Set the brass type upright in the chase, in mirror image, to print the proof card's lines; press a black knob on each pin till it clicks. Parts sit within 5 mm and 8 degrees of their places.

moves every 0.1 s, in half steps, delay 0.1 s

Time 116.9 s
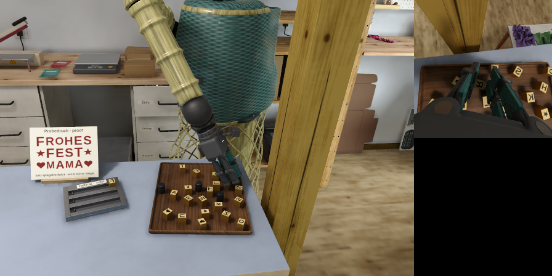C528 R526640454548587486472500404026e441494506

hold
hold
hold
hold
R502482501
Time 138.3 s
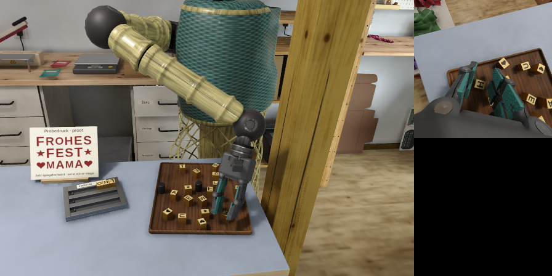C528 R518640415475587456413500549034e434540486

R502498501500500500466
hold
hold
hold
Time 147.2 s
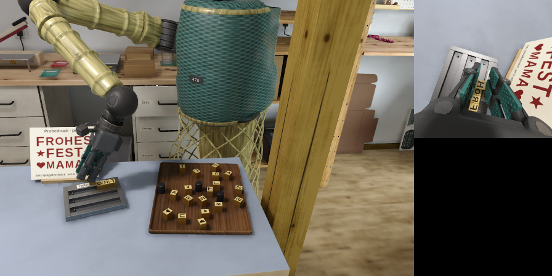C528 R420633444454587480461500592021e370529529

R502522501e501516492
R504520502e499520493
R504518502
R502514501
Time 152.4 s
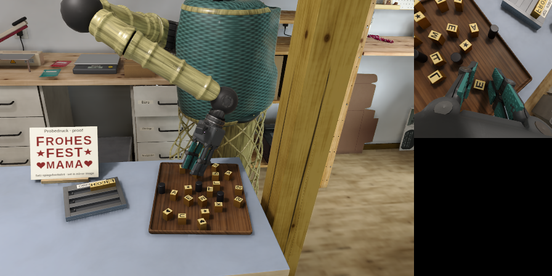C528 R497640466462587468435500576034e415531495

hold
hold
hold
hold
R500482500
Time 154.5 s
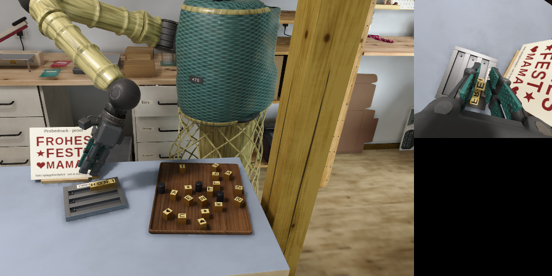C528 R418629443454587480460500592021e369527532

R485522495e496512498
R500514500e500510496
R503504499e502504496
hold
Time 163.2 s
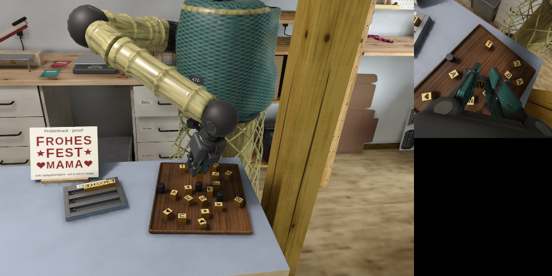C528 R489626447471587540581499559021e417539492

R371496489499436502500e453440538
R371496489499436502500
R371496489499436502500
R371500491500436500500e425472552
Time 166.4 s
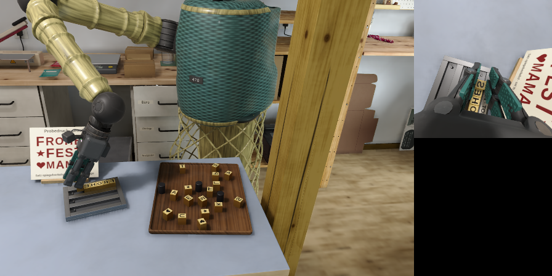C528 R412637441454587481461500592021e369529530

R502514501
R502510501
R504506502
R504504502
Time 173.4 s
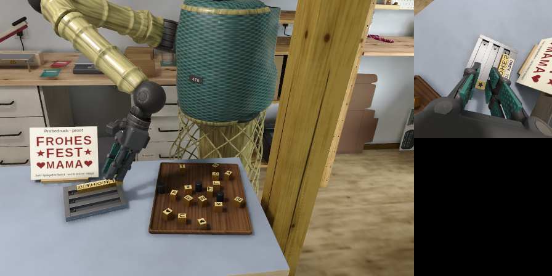C528 R438629440456587478457501590021e381525520

R497516503
R500508500500502500500
hold
hold
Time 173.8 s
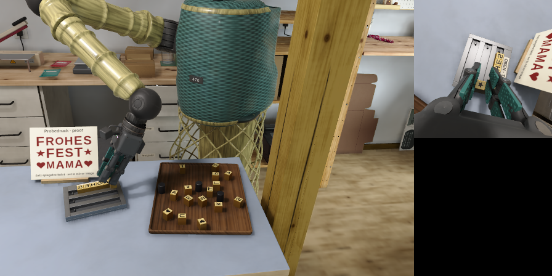C528 R436632440454587480461500592021e381526519

R502500501
hold
hold
R500506500
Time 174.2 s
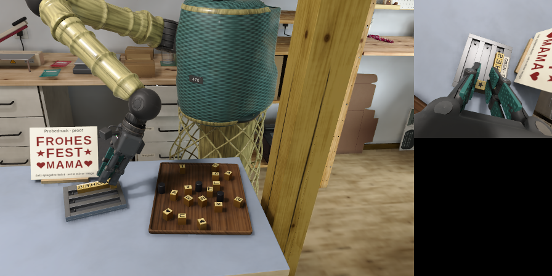C528 R436632441454587480461500592021e381526519

R501514498
R501520498
R500522500
R500520500
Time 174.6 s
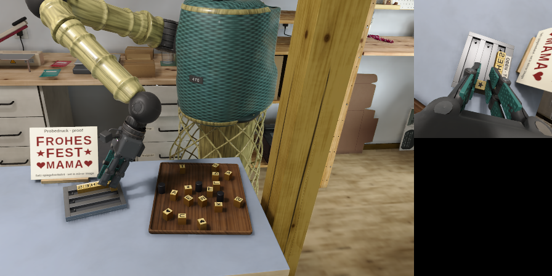C528 R437636440454587481461500592021e382528518

R502518501e498516495
R504514502
R502512501
R502506501
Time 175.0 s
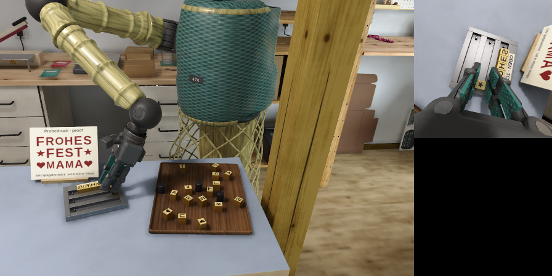C528 R437639440454587480461500592021e382530516

hold
hold
R502504501500500500510
R502504501500500500505
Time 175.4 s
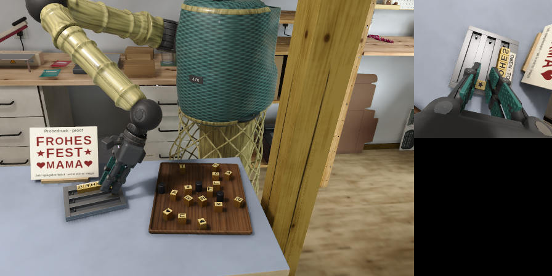C528 R437640440454586480461500592021e382530516

hold
hold
R500496500
R500482500
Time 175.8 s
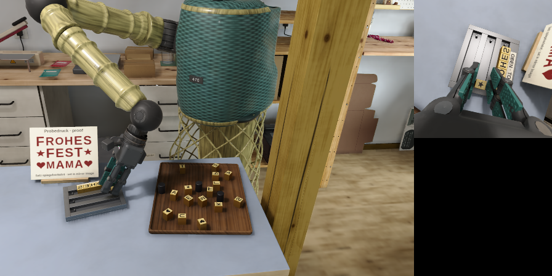C528 R437640441454587480461500592026e382530516

R506466501500504500500e502484505
R534454506500512500500e518480493
R565452511500522500503e544478474
R598458515502530501500e568480454
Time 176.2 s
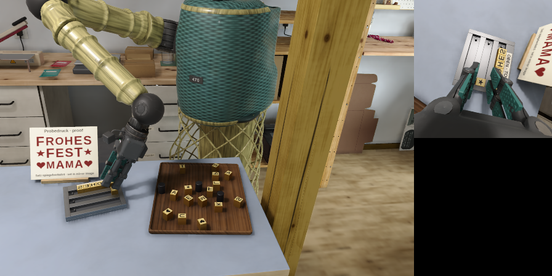C528 R442633441453587483467501594026e386526515

R619468517502534501500e585490441
R627478519502534501500e593498438
R629486519500536500500e596504441
R629492519500536500500e599512443
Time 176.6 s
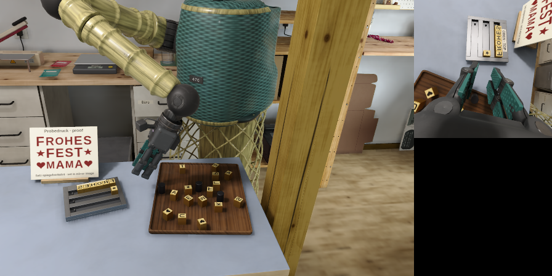C528 R467626445450587496491500600029e406525502

R628500521500534500500e598520447
R612508519500530500500e587522455
R588516514500524500500e569520467
R549522508501514498500e540522478
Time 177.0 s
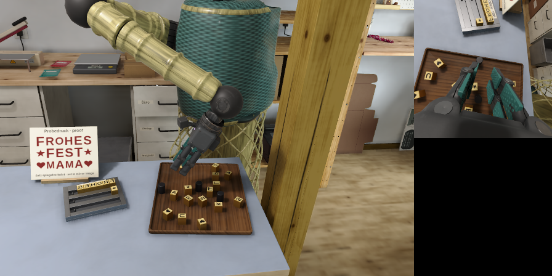C528 R493627449450586507515500599029e425529492

R518522504501506498500e516518489
R502516501e504512495
R500508500500502500500
hold
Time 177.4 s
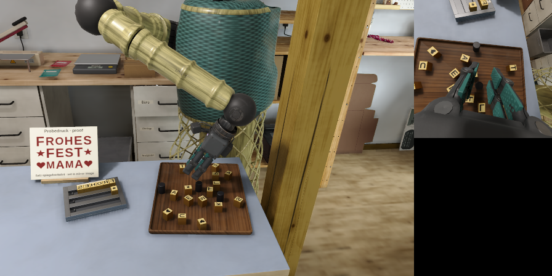C528 R497631450451587510520500598029e427532491

hold
hold
hold
hold
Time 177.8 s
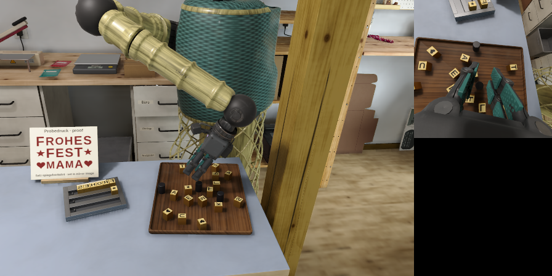C528 R498631450451586511521500598029e427532491

R506508501
R508518501
R505526502
R502530501e501520494
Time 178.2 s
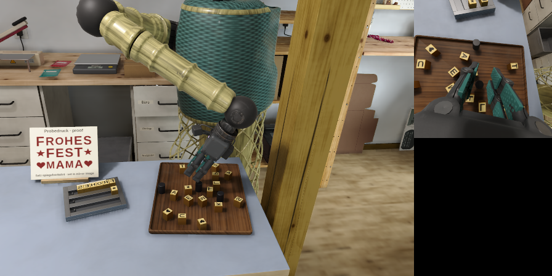C528 R499633450451586511521500598029e429533490

R500526500e498520495
R500518500
R502510501
hold
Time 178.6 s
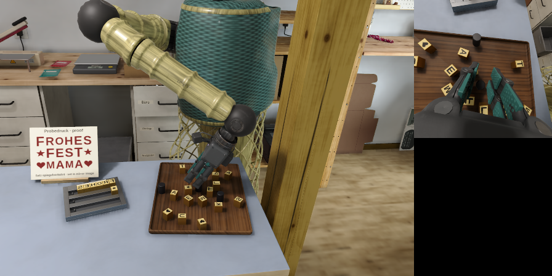C528 R499638450451586511521500598029e429536489

hold
R498500499500500500471
hold
hold
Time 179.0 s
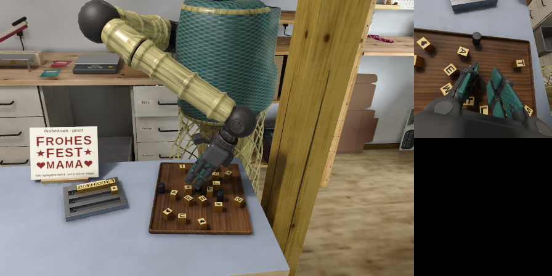C528 R499639450451586511521500598021e429536489

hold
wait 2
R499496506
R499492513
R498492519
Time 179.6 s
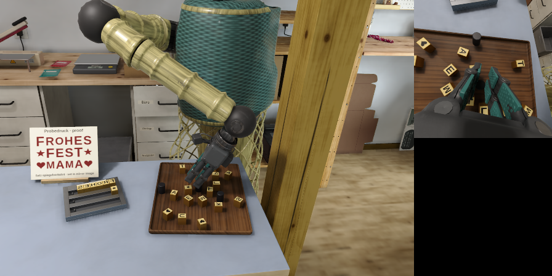C528 R499638451451586510521500598019e428535489

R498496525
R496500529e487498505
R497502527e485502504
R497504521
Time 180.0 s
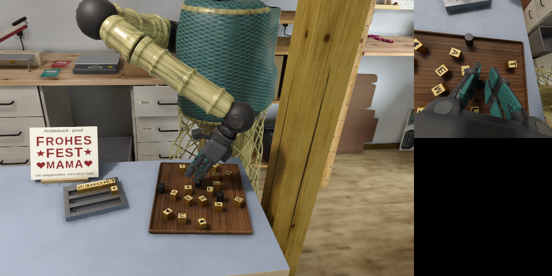C528 R498638456451586510521500598020e426535490

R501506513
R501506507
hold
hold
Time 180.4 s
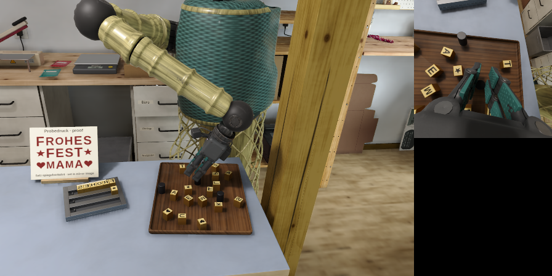C528 R498639459451586510521500598019e426535490

hold
hold
R500500500500500500510
hold
hold
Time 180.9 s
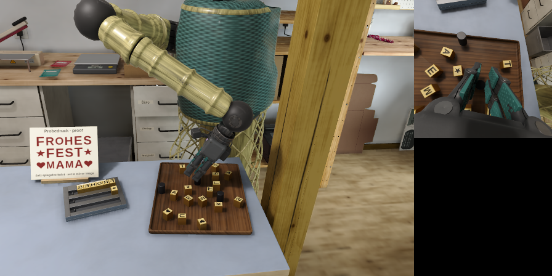C528 R498639459451586511521500598030e426535490

hold
R500490500
R500476500
R503466499500512500500
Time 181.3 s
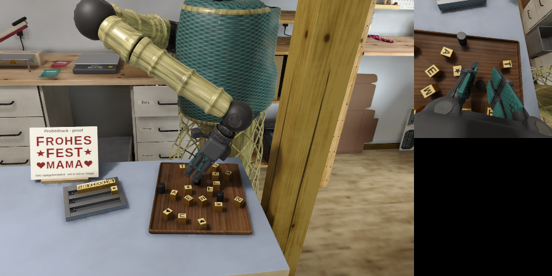C528 R498637458451586511521500598029e426533491

R506464496500534500500e497496503
R511472490500554500493e496508498
R516482483500568500500e502516495
R520486478500574500500e502516495
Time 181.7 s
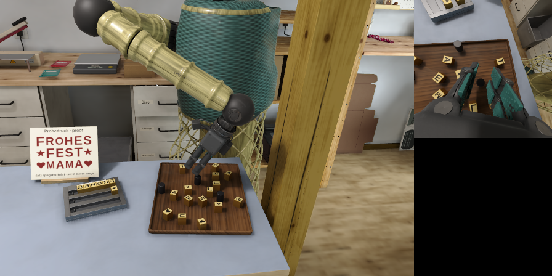C528 R499631457456587524548500588025e425533490

R523490477500574500500e498522495
R524494476500574500500e495520496
R524498476500576500500e493520497
R524500476500576500500e485520500
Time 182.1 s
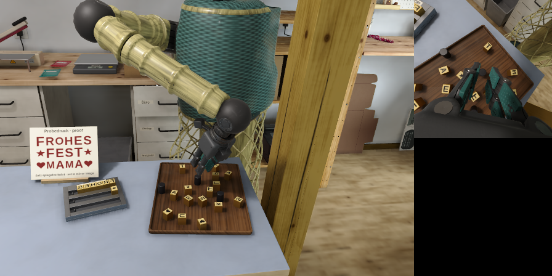C528 R504629452476587544588500548022e425538490

R523504477500574500500e479516504
R517510481501560498500e481510505
R509514489501536498500e483512504
R504514495498518499500e488512501
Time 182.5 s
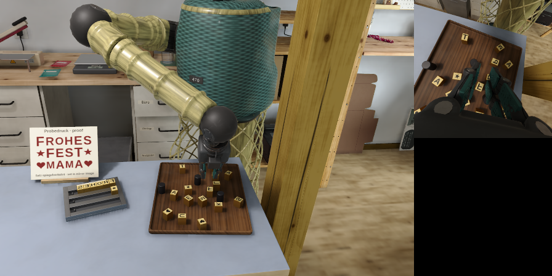C528 R509630447499586550600500501022e421541490

R502510501498508499500
R502506501
R500502500500500500500
hold
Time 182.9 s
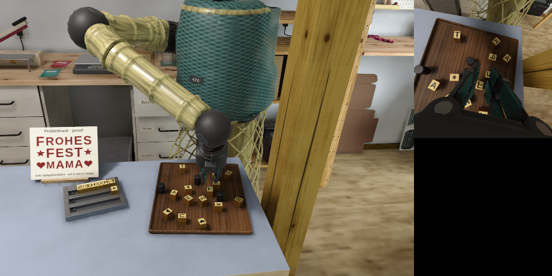C528 R509632447503587550600500495022e421542490

hold
R503512499500502500500
R504524495
R504530495
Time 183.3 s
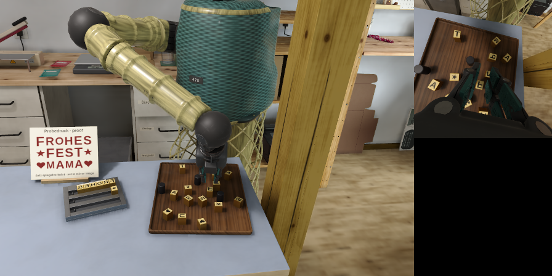C528 R509634447503587550600500494022e421543490

R503528499
R502522501
R500516500e499514497
hold
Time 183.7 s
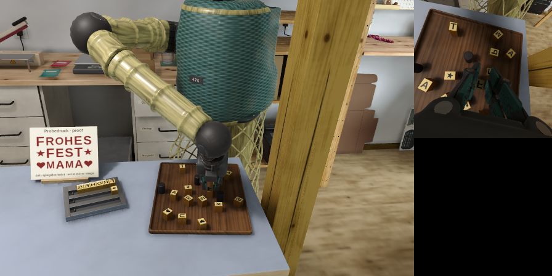C528 R510640446503586550600500495022e422546489

hold
R500500500
R500500500500500500478
hold
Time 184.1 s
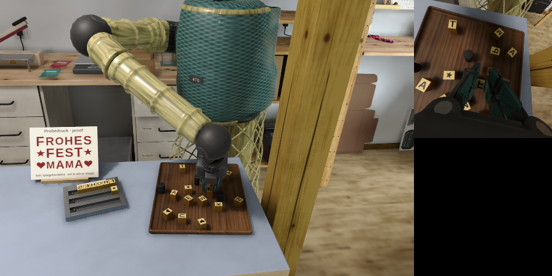C528 R510640446503587550600500494022e422546489

hold
hold
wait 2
R495496502
R489492506
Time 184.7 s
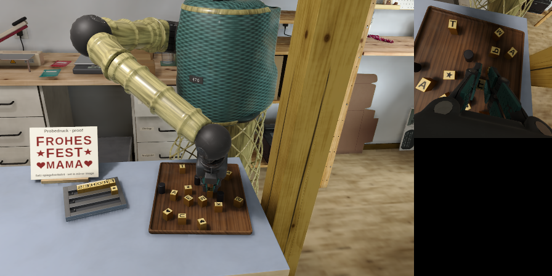C528 R510640446503586550600500495017e422546489

R479492508
R474498510
R476504509
R484506506e485508504
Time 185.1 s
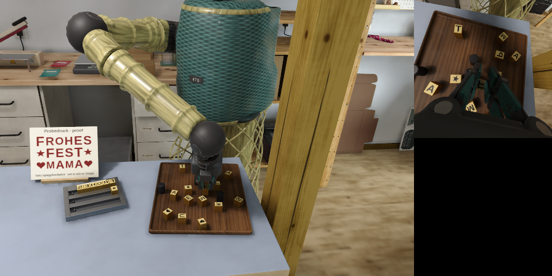C528 R505639448503587550600500494017e417544491

R492504503e489504504
Re497502501
hold
hold
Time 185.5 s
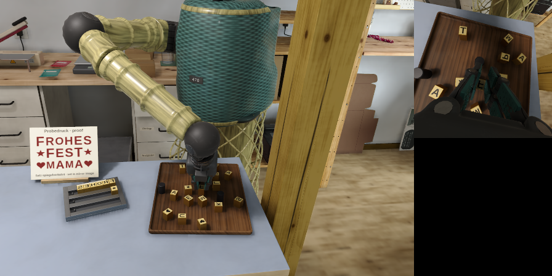C528 R503640449503587550600500494017e416545491

R502500501500500500510
R502500501500500500505
hold
hold
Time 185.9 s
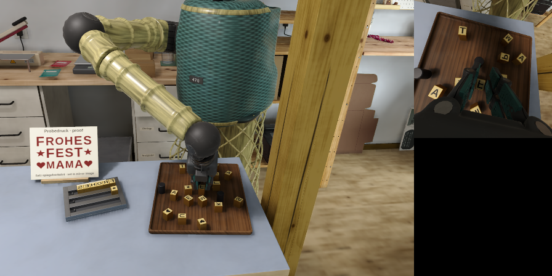C528 R504640449503587550600500494022e416545491

R500498500
R500486500
R500474500500502500500
R500472500500516500500
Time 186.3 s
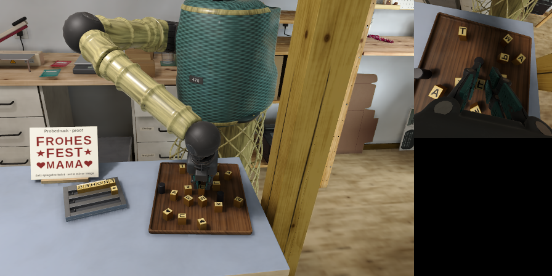C528 R503638449503586550600500494022e416543491

R502476501500532500512e471486516
R500482500500552500500e455490522
R501488498500566500500e446486529
R503488499500572500500e444480532
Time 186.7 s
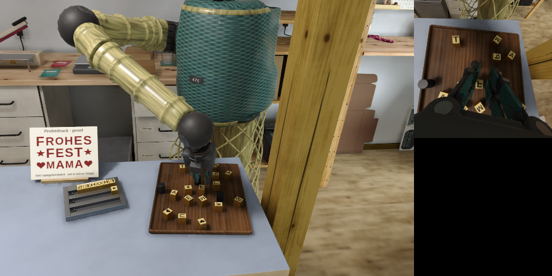C528 R504634449517587547594500465022e408540496

R505488498500572500500e448476534
R504490495501572498500
R504492495501574498500
R505490493500574500500e469450536
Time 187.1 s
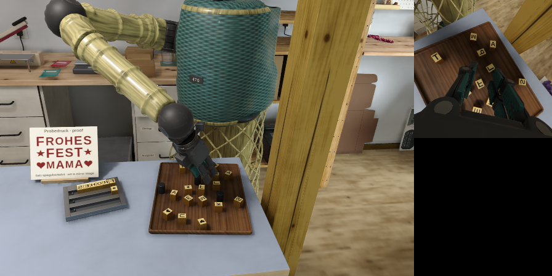C528 R505631448541587529557500418034e399533503

R507492494500572500500e478444534
R505494493498572499500e495432531
R505498493498568499500e515422526
R504504495500548500500e520444513
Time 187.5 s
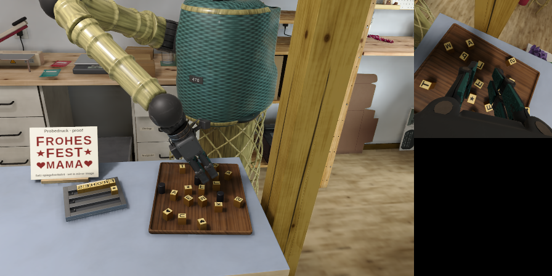C528 R506630446549587507513500401034e398519509

R503510497500524500500
R501512498500510500500
R498508499500504500500
R500500500
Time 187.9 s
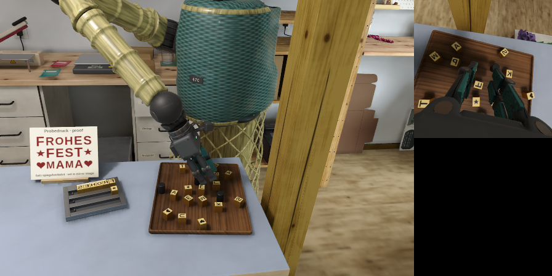C528 R506632446550587498495500400034e400515510

hold
hold
hold
R497510501
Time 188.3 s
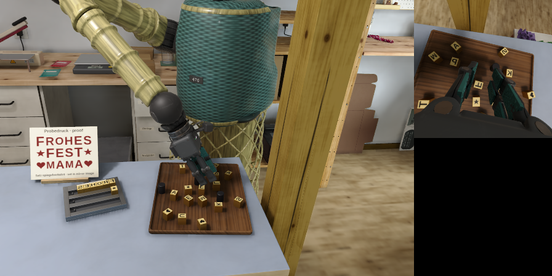C528 R506632446550587498495500400034e400515510

R497520503500502500500
R499526502
R500528500
R500526500
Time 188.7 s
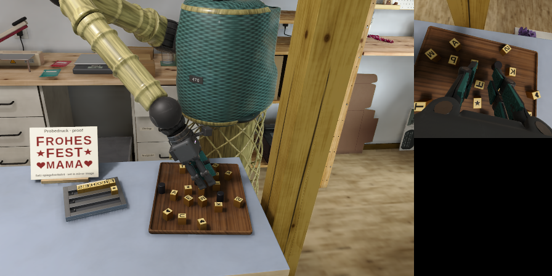C528 R506637446550587497494500400034e401517508

R500520500
hold
hold
R502500501500500500466
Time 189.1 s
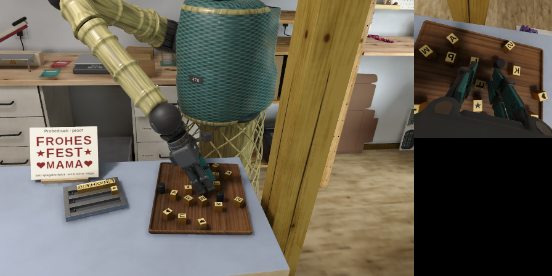C528 R506640446550587497494500400034e401518507

hold
R500500500
hold
hold
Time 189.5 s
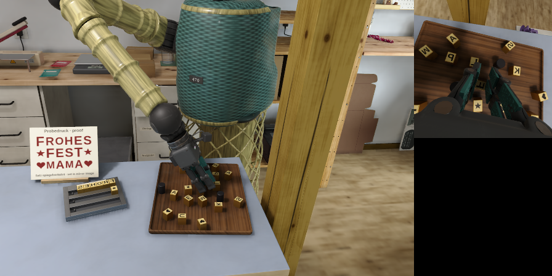C528 R506640446550587497494500400021e401519507

hold
R500482500
R500462500500496500500e487488514
R491452500500478500500e469512515
R478454501500456500500e454542510
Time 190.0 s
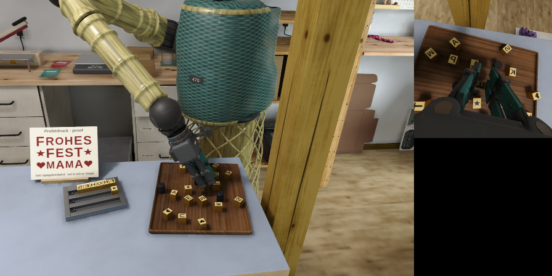C528 R505633446550587500501500400021e399518509

R462464497500436500500e454566501
R450476495500424500500e466572492
R447484496501420498500e488564484
R444488497500420500500e504548480
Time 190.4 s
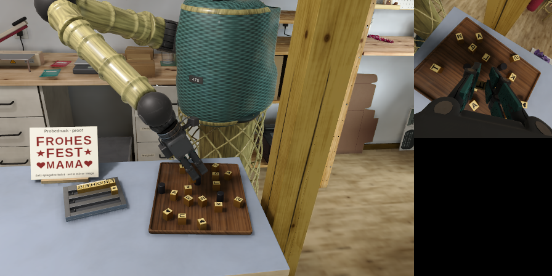C528 R495627446543587525551499414021e391531509

R443492497500418500500e518538475
R441494496502418501500e524526476
R441496496501418503500e528518475
R441496496499418502500e529510478
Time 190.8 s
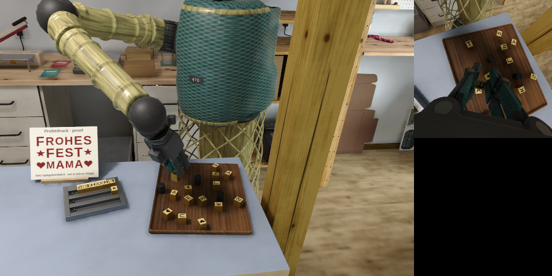C528 R482626445521586545591499458021e395538504

R439496495499418502500e528502482
R439498495499418502500e524498484
R440500493499418502500e520494489
R441500494499418502500e513490495
